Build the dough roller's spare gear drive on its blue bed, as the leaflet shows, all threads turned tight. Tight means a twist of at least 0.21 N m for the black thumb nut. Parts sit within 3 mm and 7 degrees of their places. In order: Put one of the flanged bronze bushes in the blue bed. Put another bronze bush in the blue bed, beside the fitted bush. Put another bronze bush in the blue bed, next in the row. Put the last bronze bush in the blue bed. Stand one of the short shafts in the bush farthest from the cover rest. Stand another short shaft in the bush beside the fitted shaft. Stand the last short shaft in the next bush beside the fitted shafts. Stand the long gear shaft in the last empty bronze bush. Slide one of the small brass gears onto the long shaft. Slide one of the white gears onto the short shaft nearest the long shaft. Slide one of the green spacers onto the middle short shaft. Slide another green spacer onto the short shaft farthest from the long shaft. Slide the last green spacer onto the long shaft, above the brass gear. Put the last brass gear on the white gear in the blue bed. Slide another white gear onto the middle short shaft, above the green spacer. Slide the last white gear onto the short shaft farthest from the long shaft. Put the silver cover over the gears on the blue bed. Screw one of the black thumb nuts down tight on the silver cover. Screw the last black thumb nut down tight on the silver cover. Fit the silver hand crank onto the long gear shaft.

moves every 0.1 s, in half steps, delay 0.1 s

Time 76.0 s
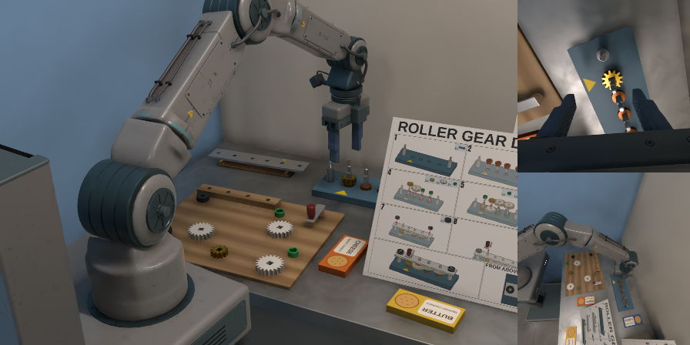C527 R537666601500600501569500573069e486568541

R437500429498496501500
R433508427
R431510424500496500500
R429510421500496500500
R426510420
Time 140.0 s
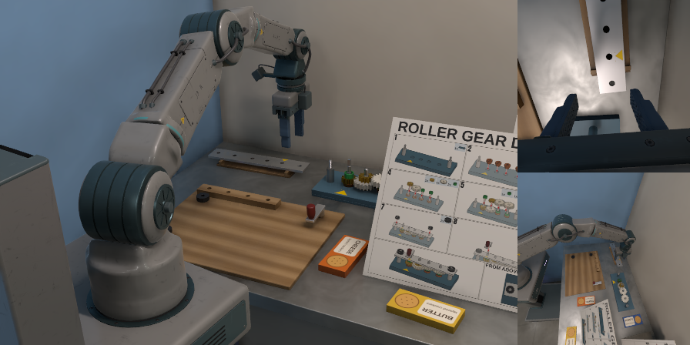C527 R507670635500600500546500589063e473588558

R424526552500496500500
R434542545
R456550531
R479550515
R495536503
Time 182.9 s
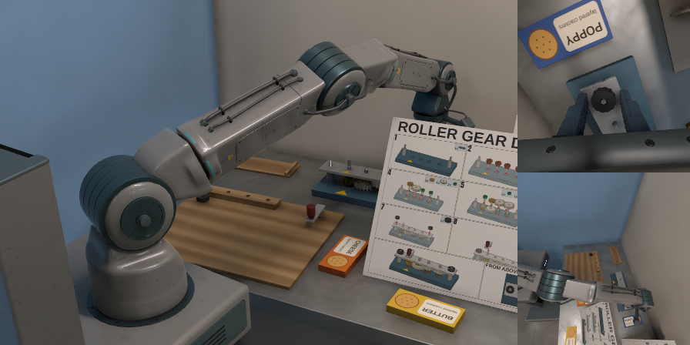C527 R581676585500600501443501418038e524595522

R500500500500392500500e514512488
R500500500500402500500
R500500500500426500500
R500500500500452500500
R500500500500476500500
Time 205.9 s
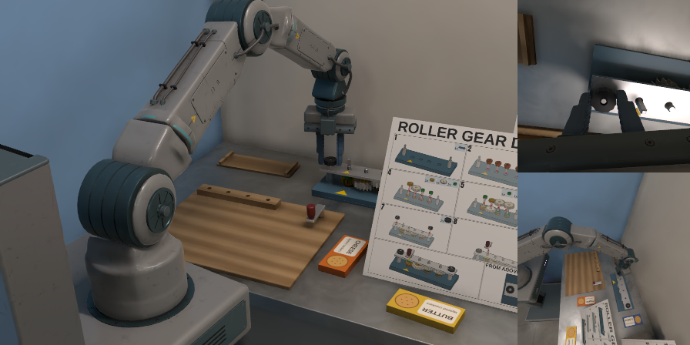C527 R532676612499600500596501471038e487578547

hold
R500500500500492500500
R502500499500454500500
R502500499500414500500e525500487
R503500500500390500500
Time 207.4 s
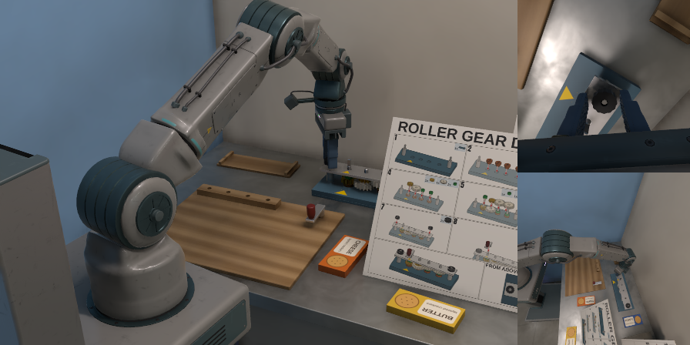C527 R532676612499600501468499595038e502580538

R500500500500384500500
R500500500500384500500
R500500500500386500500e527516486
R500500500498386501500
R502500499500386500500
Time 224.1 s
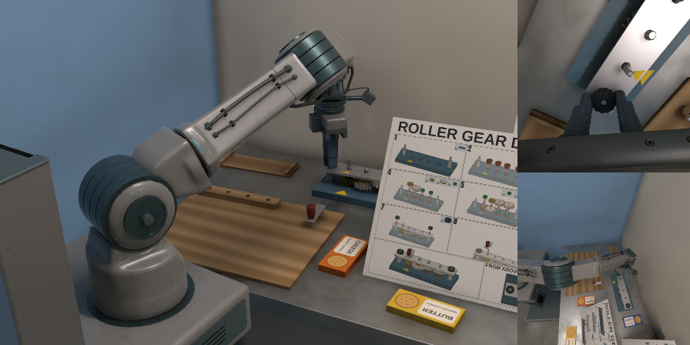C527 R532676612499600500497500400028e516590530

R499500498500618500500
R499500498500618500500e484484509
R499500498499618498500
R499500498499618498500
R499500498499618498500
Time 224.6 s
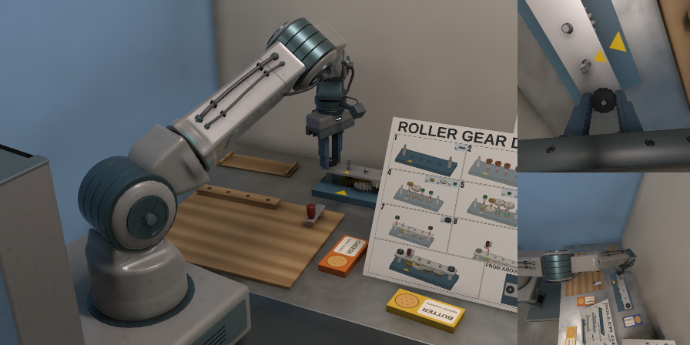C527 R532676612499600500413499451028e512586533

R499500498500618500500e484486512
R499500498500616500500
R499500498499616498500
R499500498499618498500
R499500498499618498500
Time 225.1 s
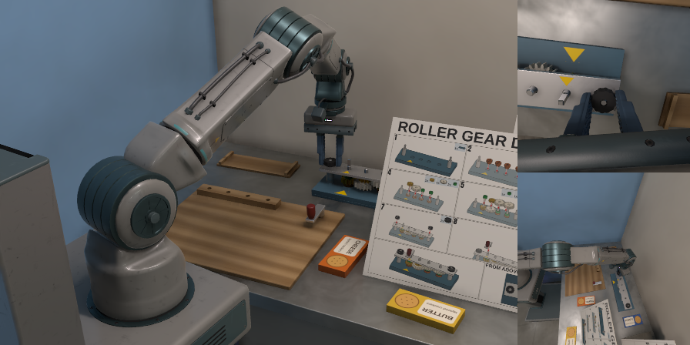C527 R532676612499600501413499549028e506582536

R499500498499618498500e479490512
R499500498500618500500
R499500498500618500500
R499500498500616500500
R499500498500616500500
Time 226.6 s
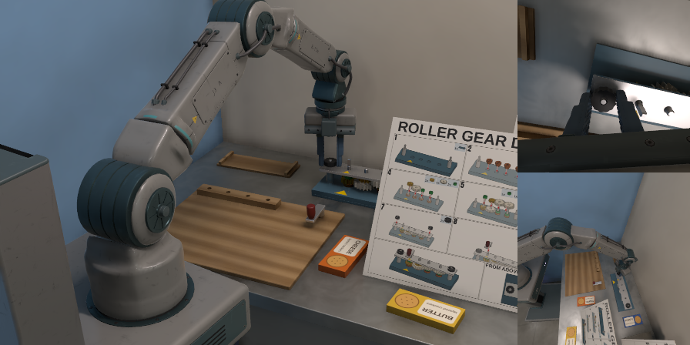C527 R532676612499600500595501470029e488579547

R502500499500526500500
hold
hold
R500500500500504500510
R500500500500504500509
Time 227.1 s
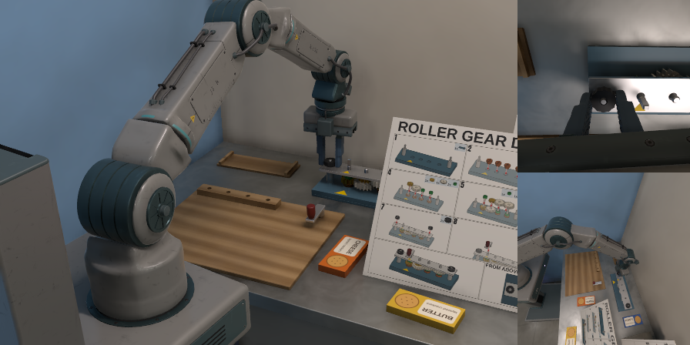C527 R532676612499600500592501460039e487579548

R500500500
hold
R500496500
R497476500500496500500
R497456495500486500500
R494454485502462499500
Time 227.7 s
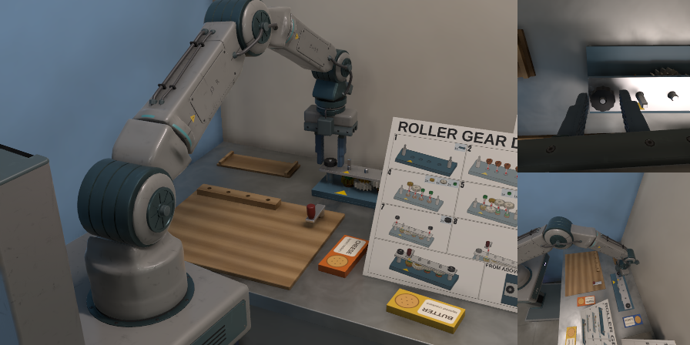C527 R532674612499600500592501461038e487576546

R493466473502436499500
R493480466502420499500
R492486464502416499496
R492492464502416499500
R492494464500416500500
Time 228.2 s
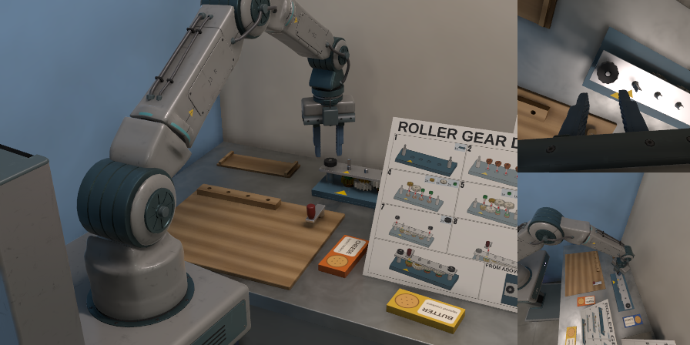C527 R530667604500600502598499519034e488566538

R492498464499416498500
R492498464500414497500
R491498463500414497500e520474459
R492498464500416497500
R492500464500416497500
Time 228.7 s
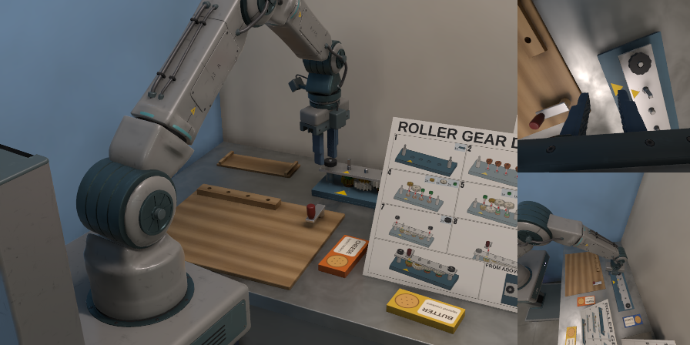C527 R528666595501600503559497581034e492559529

R490502465499416498500
R492500464500416497500
R493502463500416497500
R492502464499414496500
R492502464499414496500e522490462
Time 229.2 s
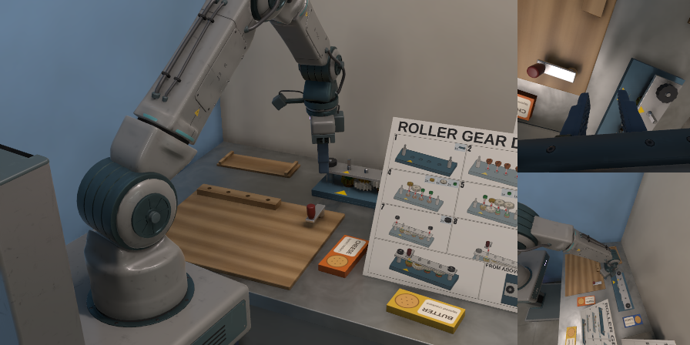C527 R526667586502600505489496599034e496554519

R490504465499416496500e524492461
R493506463499418496500
R492510464498418494500
R491512467497424495500
R493516476498442497500
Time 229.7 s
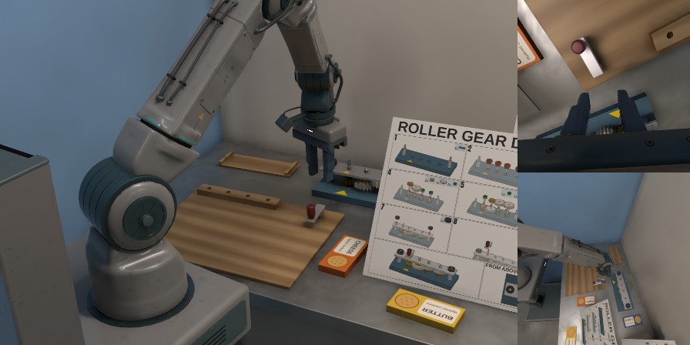C527 R524668577503600506425499566034e501552511

R496518483499460498500
R497514492500480500500
hold
R500500500500500500500
hold
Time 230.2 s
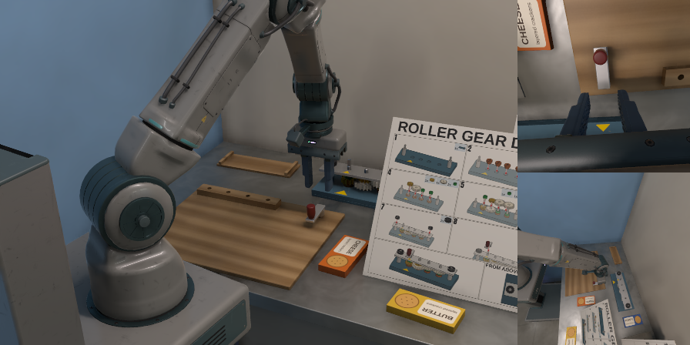C527 R523671574503600506411500545034e503553509

hold
R502514503
R503530505501500502500
R503540505
R501542502
R498540501
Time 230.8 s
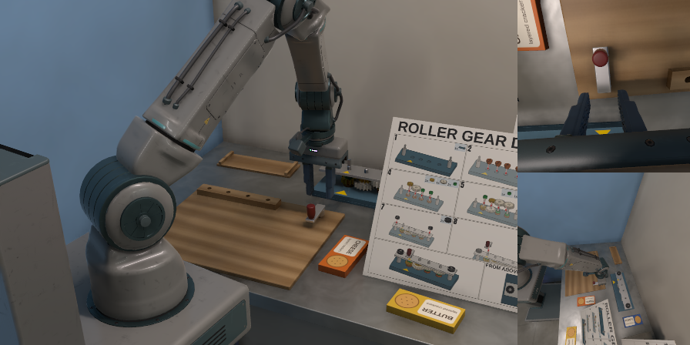C527 R524678575502600506411499546034e505557512

R497540500
R502536499
R500530500
R500518500
hold
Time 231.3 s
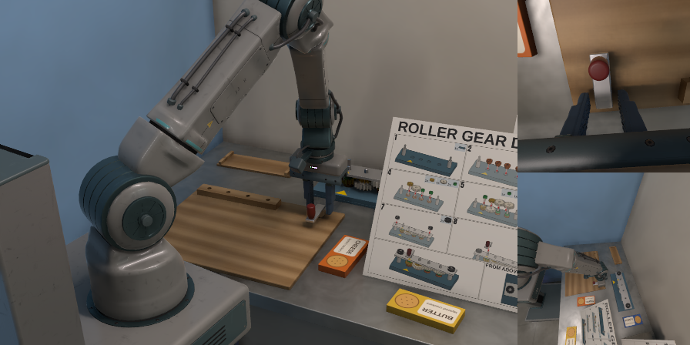C527 R523686575502600506411499546034e507561516

hold
R500498500500500500475
hold
hold
hold
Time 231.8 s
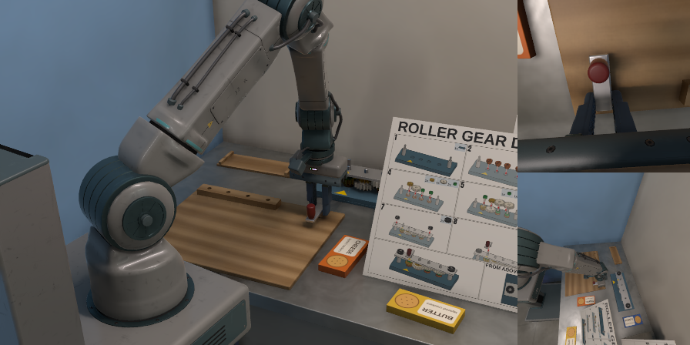C527 R523686575502600506411499546019e507561516

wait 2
R500478500
R502454503e495480479
R512434521500502500500e497482478
R527432542498502501500
R538442561497502502500
R544454572496502501500
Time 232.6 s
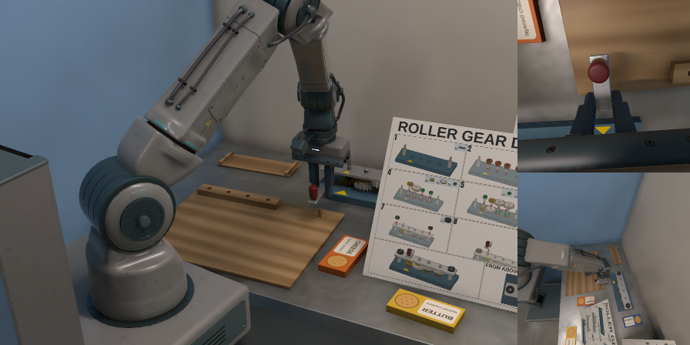C527 R527674581502600506411499546019e507559514

R546462578496502501500
R550468580496502501500
R550476580497502502500
R546484575497502502500
R535502556497502500500
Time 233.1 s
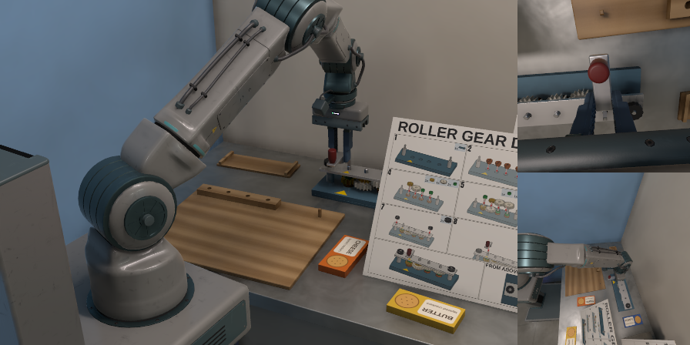C527 R539665600500600502412499548019e509573526

R522518534499502498500
R509518513
hold
hold
hold
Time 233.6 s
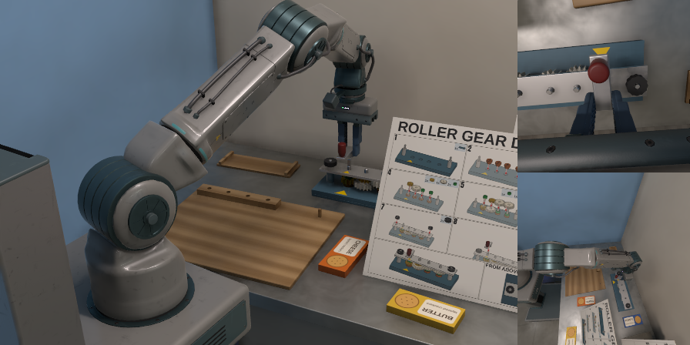C527 R543668607500600501413500549019e510579530

hold
R500504500
R497508500498500501500
R497512500
R500514500
R500518500
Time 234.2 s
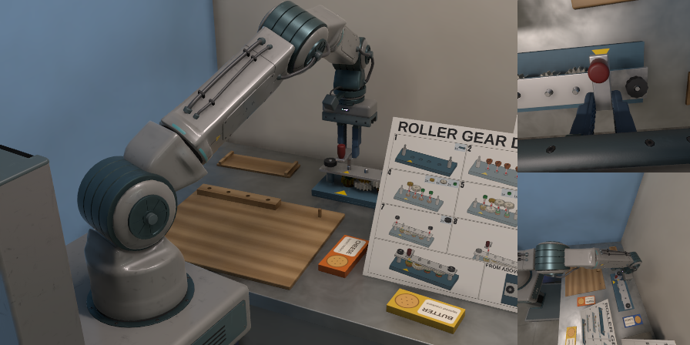C527 R542669607500600500413500549019e510580531

R500522500
R500516500
R500508500
hold
hold
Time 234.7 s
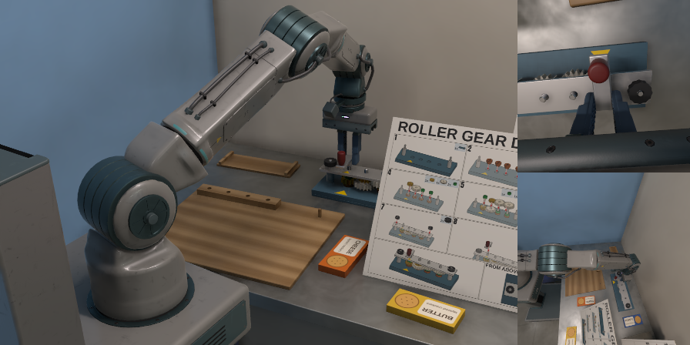C527 R542673607500600500413500549019e510582532

R500500500500500500510
R500500500500500500509
hold
hold
R499496498
R500478500
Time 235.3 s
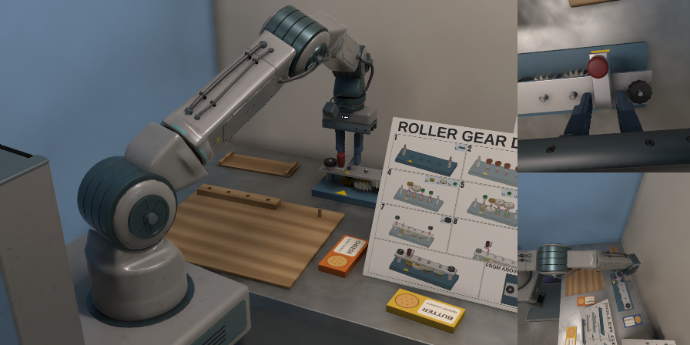C527 R542673607500600500413500549028e510582532

R500456500
R500432500e495474486
R500418500
R499414496
R494418492500500500540
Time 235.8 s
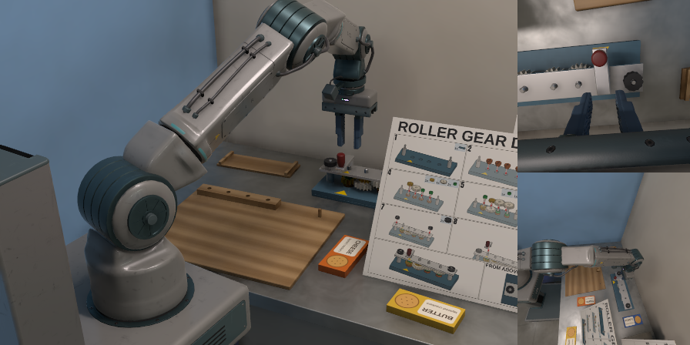C527 R542659607500600500413500549028e508575529

R488424484500500500540
R485428479500500500531
R486440480
R488456484
R494476492
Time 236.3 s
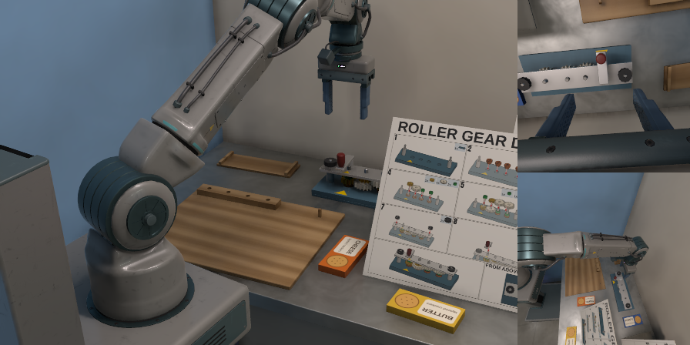C527 R539641602500600501413500549070e504564523

hold
R499500498
hold
hold
hold
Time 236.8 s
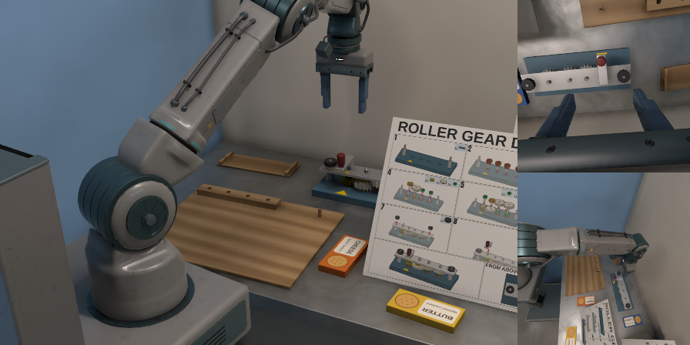C527 R539639602500600500413500549070e504564522

hold
hold
hold
hold
hold
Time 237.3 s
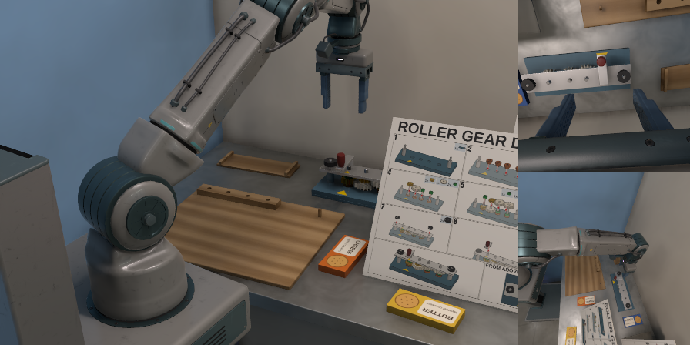C527 R539639602500600500413500549070e504564522

hold
hold
hold
hold
hold
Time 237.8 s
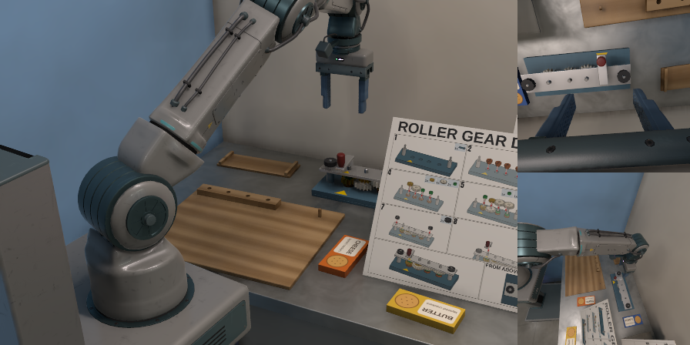C527 R539639602500600500413500549070e504564522

done
